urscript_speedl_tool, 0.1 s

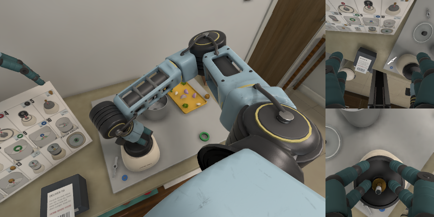R -85 501 295, 18 91 37, 87 2 -49, 31, tips 19 -24 131, 19 23 131, -19 22 131, -19 -23 131. L -381 273 282, 0 100 0, 69 0 72, 112, tips 19 66 131, 19 -66 131, -19 -66 131, -19 66 131. Base. Head -46 50. Camera 653, 0 77 64, 100 0 0

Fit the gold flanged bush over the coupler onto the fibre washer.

speedl(in_tool([0.020, -0.002, -0.040, 0.00, 0.00, 0.00]), a=5) # right
rq_move(189) # right
set_thumb([0.000, 0.000, 0.000]) # right
set_index([0.000, 0.000, 0.000]) # right
set_middle([0.000, 0.000, 0.000]) # right
set_ring([0.000, 0.000, 0.000]) # right
speedl(in_tool([0.000, 0.000, 0.000, 0.00, 0.00, 0.00]), a=5) # left
rq_move(0) # left
set_thumb([0.000, 0.000, 0.000]) # left
set_index([0.000, 0.000, 0.000]) # left
set_middle([0.000, 0.000, 0.000]) # left
set_ring([0.000, 0.000, 0.000]) # left
set_base([0.000, 0.000, 0.00])
set_head([0.00, 0.00])
